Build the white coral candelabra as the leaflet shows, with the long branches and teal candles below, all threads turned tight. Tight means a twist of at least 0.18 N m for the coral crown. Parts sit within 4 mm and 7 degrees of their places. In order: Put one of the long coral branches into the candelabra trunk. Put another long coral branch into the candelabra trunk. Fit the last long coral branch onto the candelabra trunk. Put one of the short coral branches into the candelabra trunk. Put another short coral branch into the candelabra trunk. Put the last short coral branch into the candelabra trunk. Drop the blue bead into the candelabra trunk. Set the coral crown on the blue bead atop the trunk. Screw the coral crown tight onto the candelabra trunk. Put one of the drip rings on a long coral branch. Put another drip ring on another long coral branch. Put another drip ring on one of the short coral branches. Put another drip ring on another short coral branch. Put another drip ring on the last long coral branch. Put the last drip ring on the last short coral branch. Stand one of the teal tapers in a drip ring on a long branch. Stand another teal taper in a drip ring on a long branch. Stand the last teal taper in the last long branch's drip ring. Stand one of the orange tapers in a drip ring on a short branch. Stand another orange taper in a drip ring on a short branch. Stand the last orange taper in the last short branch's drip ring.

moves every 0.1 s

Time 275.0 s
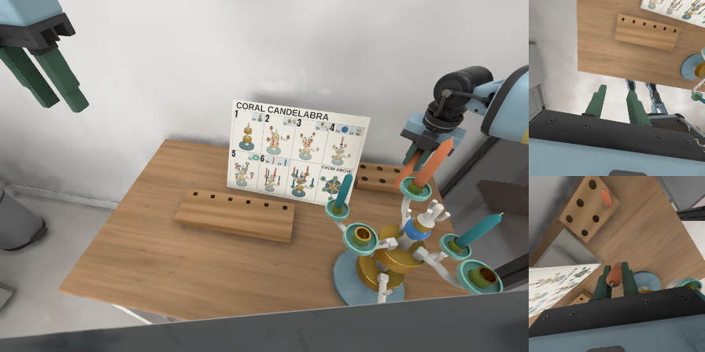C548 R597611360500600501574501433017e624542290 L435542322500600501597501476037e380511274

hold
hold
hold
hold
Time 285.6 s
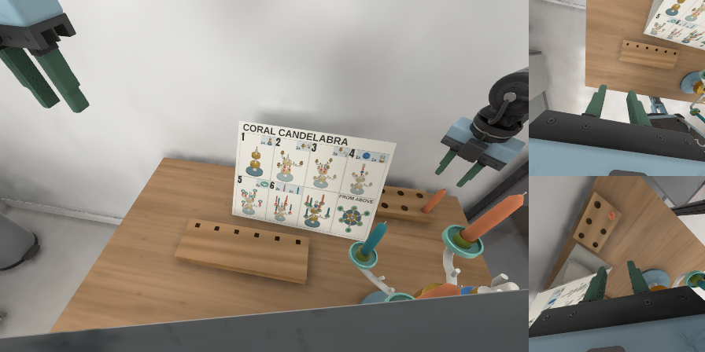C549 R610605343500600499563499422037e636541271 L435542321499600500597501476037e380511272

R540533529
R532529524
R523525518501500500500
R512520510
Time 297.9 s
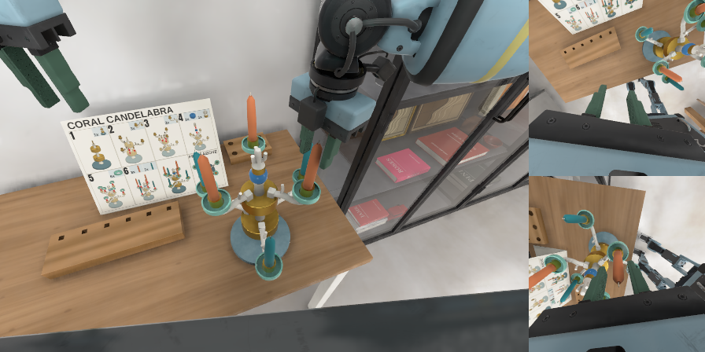C549 R522570326497600501563502423037e598520303 L435543321499600500597501476037e380511272

R501455500e496479494
R509451502e502479491
R526456505e513484487
R541466507499500499500
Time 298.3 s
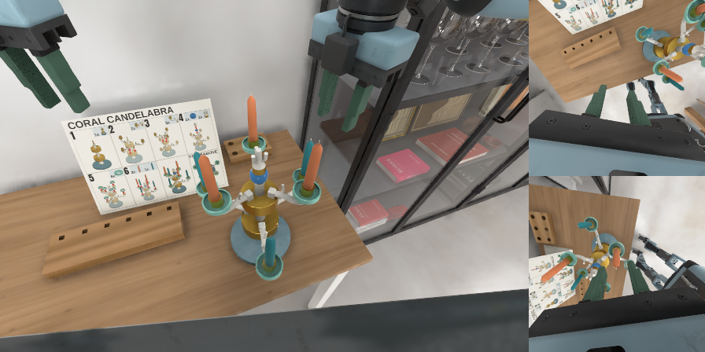C549 R529551327497600501563502423037e600512299 L435543321500600500597500476037e380510272

R549476508499500498500
R548482509
R540489508
R530492505500500498500e515499488
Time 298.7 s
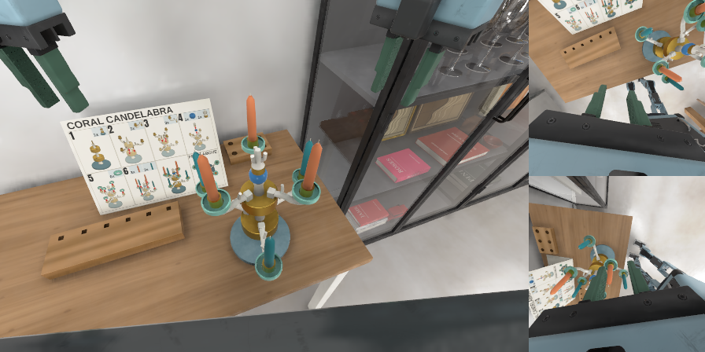C549 R546544330498600500563501423037e611512292 L435542321499600500597501476037e380511272

R521494504e508491489
R513496503e504491492
R506500501e503497496
Re501498498
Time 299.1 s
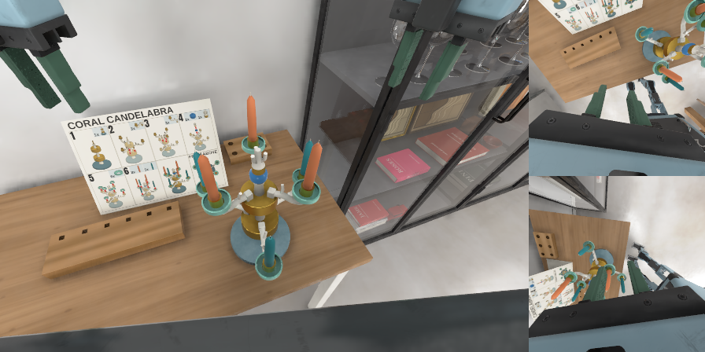C549 R553543331500600500563500423037e614510289 L435543321499600500597501476037e380511272

hold
hold
hold
hold
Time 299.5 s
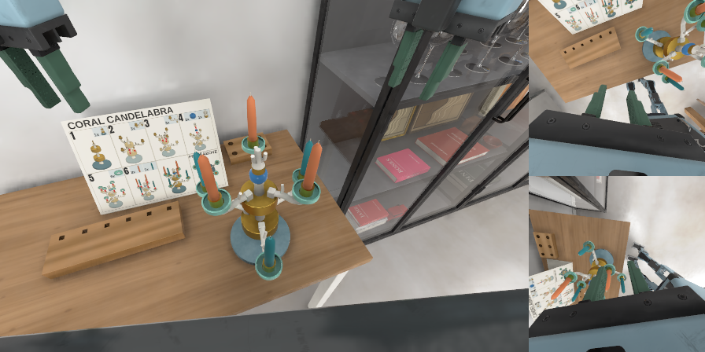C549 R553543331500600500563500423037e614510289 L435543322499600500597501476037e380511272

hold
hold
hold
hold
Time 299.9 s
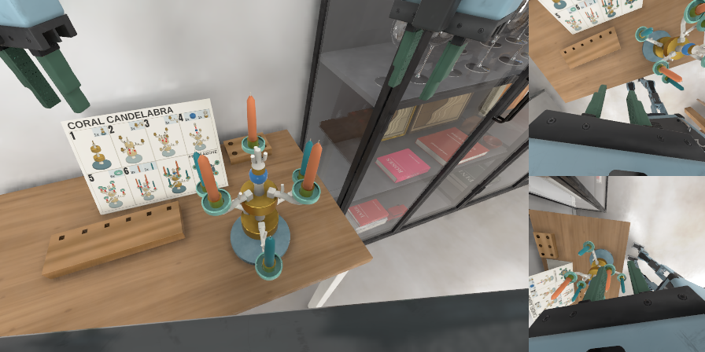C549 R553543331500600500563500423037e614510289 L435543322499600500597501476037e380511272

done
